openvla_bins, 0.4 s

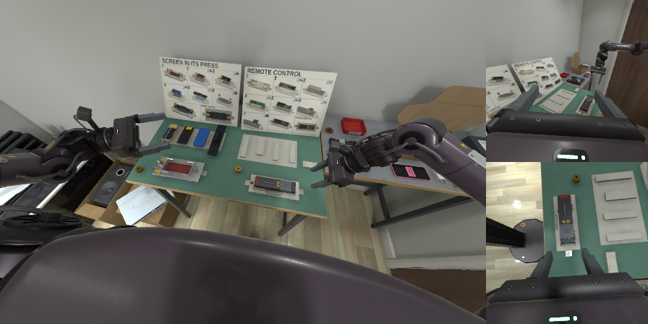R 258 55 581, -46 40 79, 19 -83 53, 57. L -234 -93 474, 94 -23 23, 32 81 -48, 110. Base. Camera 663, 0 -54 -84

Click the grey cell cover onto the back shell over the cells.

132 127 125 128 128 128 132 128 128 128 128 128 128 255 128 128 128
